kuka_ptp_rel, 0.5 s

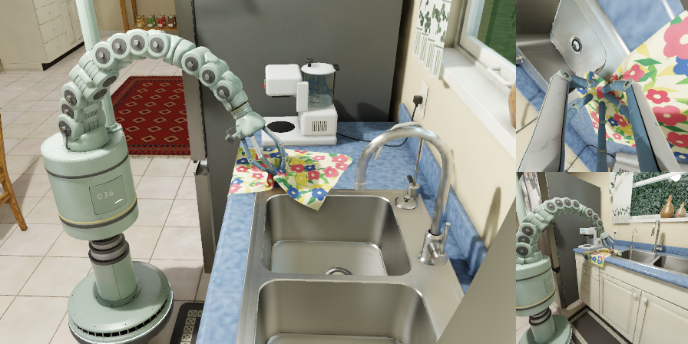R joints -17 15 -12 16 15 13 -102, 632 352 1001, 48 22 -85, -63 76 -16, 27, tips 0 -25 191, 8 -3 191, 5 7 191, -15 21 191, -24 -8 191. Torso joints 112. Camera 1551 -505 1707, -66 56 -49, 66 75 -2

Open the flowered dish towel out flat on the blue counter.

PTP_REL {A1 -0.76, A2 -0.68, A3 0.67, A4 2.03, A5 0.82, A6 -1.44, A7 -0.21}
GRIP(11.7)
